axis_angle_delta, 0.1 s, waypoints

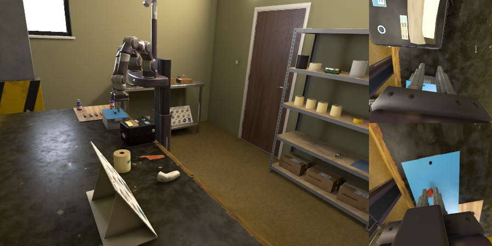R 333 185 1048, 0 0 -100, 100 -4 0, 16. L 359 395 1085, 0 -1 -100, 100 -4 0, 30. Base. Camera 833 2115 1622, -48 -81 -33, -87 49 5

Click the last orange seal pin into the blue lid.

right position: 1.1 5.6 -0.8; rotation: 0.39 0.32 0.86 1.8; gripper: 0.0
left position: 0.0 0.0 0.1; rotation: 0.92 -0.18 -0.35 0.6
base: 0.0 0.0 0.0
